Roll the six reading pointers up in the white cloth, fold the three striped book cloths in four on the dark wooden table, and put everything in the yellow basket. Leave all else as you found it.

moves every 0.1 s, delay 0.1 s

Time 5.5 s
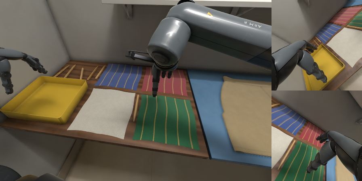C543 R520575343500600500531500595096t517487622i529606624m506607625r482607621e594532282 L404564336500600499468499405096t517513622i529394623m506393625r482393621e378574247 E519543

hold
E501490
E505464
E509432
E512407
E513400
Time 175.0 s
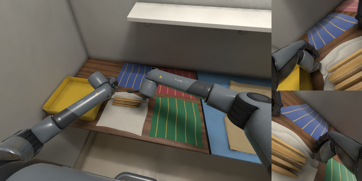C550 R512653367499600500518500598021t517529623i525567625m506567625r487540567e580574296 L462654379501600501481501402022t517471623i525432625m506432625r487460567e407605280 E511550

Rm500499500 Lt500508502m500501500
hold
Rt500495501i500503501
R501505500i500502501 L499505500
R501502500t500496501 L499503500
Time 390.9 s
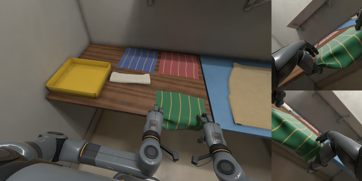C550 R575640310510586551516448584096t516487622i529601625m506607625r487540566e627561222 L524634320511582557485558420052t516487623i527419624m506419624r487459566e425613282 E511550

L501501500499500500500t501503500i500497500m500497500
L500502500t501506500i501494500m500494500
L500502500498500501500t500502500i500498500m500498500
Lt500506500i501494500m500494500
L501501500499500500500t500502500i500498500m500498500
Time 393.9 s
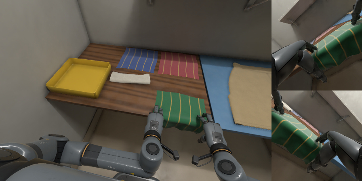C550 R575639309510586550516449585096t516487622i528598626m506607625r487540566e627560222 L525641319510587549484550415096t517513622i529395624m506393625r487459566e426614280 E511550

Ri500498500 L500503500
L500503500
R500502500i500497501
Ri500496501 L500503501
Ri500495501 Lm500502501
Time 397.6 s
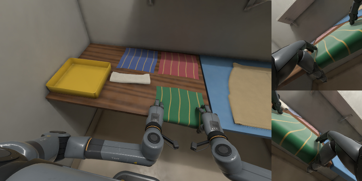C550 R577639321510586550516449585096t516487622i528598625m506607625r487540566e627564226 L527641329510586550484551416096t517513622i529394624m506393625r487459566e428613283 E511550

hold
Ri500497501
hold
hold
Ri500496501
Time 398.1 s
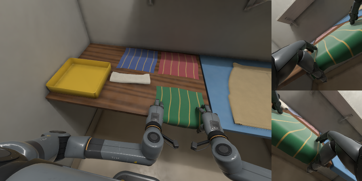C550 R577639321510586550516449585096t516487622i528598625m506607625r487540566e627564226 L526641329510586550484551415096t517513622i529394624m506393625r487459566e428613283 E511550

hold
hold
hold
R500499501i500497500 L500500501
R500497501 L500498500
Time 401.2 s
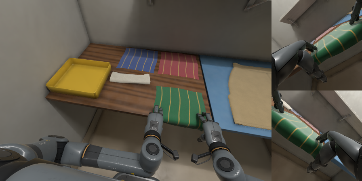C550 R576641311510586550516449585096t516487622i529606623m506608624r487540566e627562222 L525642320510586550484551415096t517513622i529394623m506391624r487459566e426615279 E511550

R501502503 L500503503
R501502505 L501503505m500505501
R502502508m500498500 L501503507m500505501
R502502510m500497500 L501503509
R502502510 L501504510
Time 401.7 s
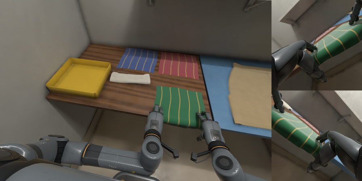C550 R576641313510586550516449585096t516487622i529607623m506608624r487540566e627564223 L525642322510586550484551416096t517513622i529394623m506392624r487459566e427615280 E511550

R502502509m500497501 L502504509m500505502
R503503509499500501500i500499500 L502503508
R503503509 L501503508
R502502507 L501504507
R501502505i500498501m500497502 L500504505
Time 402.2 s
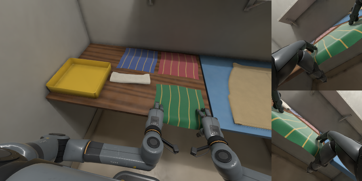C550 R577641318510586550516449584096t516487622i529607623m506608624r487540566e627565224 L526642326510586550484551416096t517513622i529394624m506393625r487459566e427614281 E511550

L500504503
hold
R501503501
Rm500496501
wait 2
Lm500505501
hold
Rm500496500
hold
Ri500499500
Ri500499500
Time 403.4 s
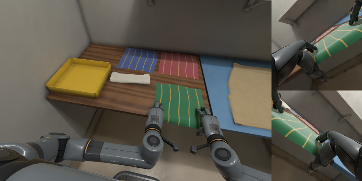C550 R577641319510586551516449584096t516487622i529605624m506607624r487540566e627565225 L526642327510586550484551416096t517513622i529394624m506393624r487459566e427614281 E511550

Ri500500499m500496501
Rm500496501
hold
hold
Ri500502499
hold
hold
Ri500503499 Lm500505502
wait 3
Ri500499500
Lm500506501
hold
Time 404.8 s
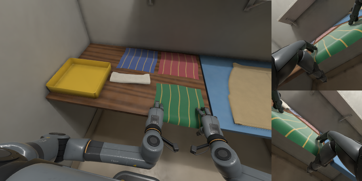C550 R577641319510586550516449584096t516487622i529607623m506607624r487540566e627565225 L526642327510586550484551416096t517513622i529394624m506392625r487459566e427614282 E511550

hold
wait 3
R501498500i500502499 L500498501
R500494500t501502501i500499500m500494501 L499494501t500498501i500502501m500503501
R500494500500500500500m500495501 L499495502500500500500t500495502i500503501m500503500
R500497499502500499500t500504502i500499500m500498500 L499497502t500489503i500506502m500503500r500500497
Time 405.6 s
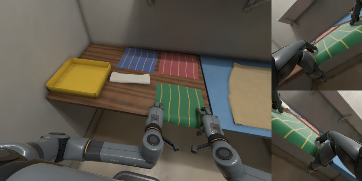C550 R577639318509586550516449585096t516487622i529603624m506603625r487540566e627564224 L526640327510586549484550415096t517512622i529395624m506396625r487459566e427614281 E511550

R499499498503500499500m500500499 L499499501503500500500t499497501i500502501m500502499r500501500
R499500498504500499500t500503501i500500499m500500499 L498499501505500499500t500497501i500504501m500501500
R500500498505500499500t500503501i500502499 L498499501506499499500t500502499i500501499m500500499r500500502
R499499497506500499500t500508502i500501500m500497500r500500499 L498499500506499499500t499500500i500498500m500501500
R499499497506500499500t500503500i500501498m500495500r500500501 L499499499505500499500t500493501i500499500m500505500r500499499
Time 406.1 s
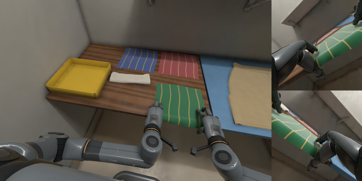C550 R577638318511583555515444581090t517492623i528597626m506601625r487540566e627565223 L525639328510583555485556419088t517505624i528403626m506398625r487460566e426614281 E511550

R499499497505500499500t500502499m500495500 L499500499505500499500t500496500i500500499m500504500r500500501
R499500497504500499500t500501499m500495500r500500501 L499500499504500500500i500502499m500505500r500500501
R499500498t500503500i500497500m500495500 L499500499503500500500t500500499i500503499m500505500r500500501
R500499498501500500500t500505500i499494500 L499499498t500498499m500505500
R500498498t500505501i500497501m500499500r500500499 L499498498t500497500i500504500m500505500
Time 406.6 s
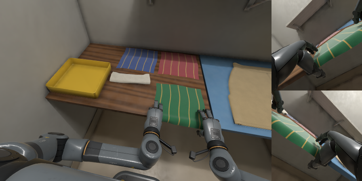C550 R576638316512578562514437576081t517498624i528597625m506594625r487540567e626567222 L525639327511578562485563424081t517501624i528404625m506405625r487460567e426614281 E511550

R499498498t500501500i500499500m500498500r500499500 L499497498t500496500i500504500m500505500
R499497498t500504500i500496500m500495500r500499500 L499497498t500495500i500504500m500505500
R500495498t500502499i500497499r500500501 L500496498i500504500m500505500e500499503
R500495498t500505500i500495500m500495500 L500495498t500496500i500504500m500505500
R500495498i500495500m500495500r500501500 L500494498t500496500i500504500m500504500
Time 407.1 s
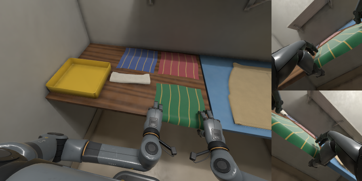C550 R576636315512577562514437576069t517504624i528590625m506589625r487540567e626566222 L524637326511578562486563424068t517495624i528409625m506412625r487460567e426613281 E511550

R499494498t500505500i499494500m500495500 L499494498t500496500i500504500m500505500
R499494498m500495500 L499494498t500496500i500504500
R500494498t500505500i500495500m500495500 L499494498t500496500i500504500m500505500
R500494498t500504500i500495500m500495500 L500495498t500496500i500504500
R499495498t500504500i500495500m500495500 L500495498t500496500i500504500m500505500
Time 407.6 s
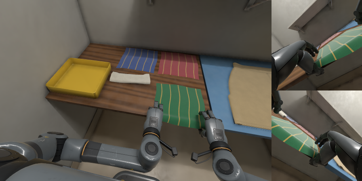C550 R576633314512577562514437576057t517509624i527583625m506582625r487541567e627563221 L524634325511578562486563424057t517490624i527415625m506419625r487460567e425613281 E511550

R499497498t500504500i500495500m500496500 L500496498t500496500i500505500
R499498498t499504500i500495500m500495500 L499498498t499496500i500505500m500505500
R500498498t499504500i500495500 L499499498t499496500i500505500
R500499498t500504500i500495500m500495500 L500500498t500496500i500505500m500505500
R499500498t500504500i500495500 L500500498t500496500i500505500
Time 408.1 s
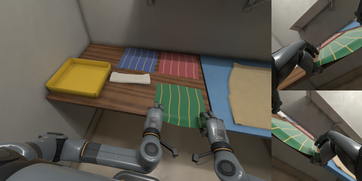C550 R576631313512577562514437576043t517515624i526575625m506574625r487541567e627561220 L524632324511578562486563424044t517485624i526422625m506426625r487460567e425613281 E511550

R499501497t500505500i500495500m500495500 L499500498t500496500i499505500m500505500
Rt500505500i500496500 L499500498t500496500i499506500
R500500498t500505500i500495500m500495500 L500500498t500495500i499506500m500505500
R500500498t500505500 L500500498t500495500i499506500m500504500
R500501497t500505500i500495500m500495500 L499501497t500495500i499506500m500505500
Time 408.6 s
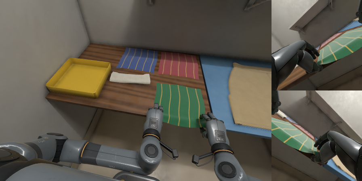C550 R575631312512577562514437576030t517522624i525568625m506568625r487541567e627561220 L524632323511578562486563424031t517479624i526430625m506432625r487460567e425614281 E511550

Rt500505500i500496500 Lt500495500i500505500m500504500
R499501498t500505500i500495500m500495500 L500501498t500495500i499506500m500505500
R499501498t500505500i500496500m500496500 L500501498t500495500
R499501498t500505500i500495500m500495500 L500501498t500495500i500505500m500505500
R500501498t500505500m500496500 L499501498t500494500
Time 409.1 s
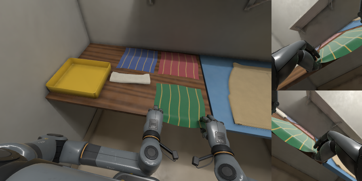C550 R575632311512577562514437576016t517529624i525562625m506561625r487541567e627561219 L524633322511578562486563424016t517472624i525439625m506439625r487460567e425614280 E511550

R500502497t500506500i499495500m500495500 L499501497t500494500i500505500m500505500
R500502497t500506500i499495500m500495500 L499502497t500494500i499506500m500506500
R499501498t500506500i499494500m500495500 L500502498t500494500i499507500m500506500
Rt500506500i499494500m500494500 L500501499t500494499i499507499m500506499
Rt500506500i499494500m500494500 Lt500494499i499507498m500506499
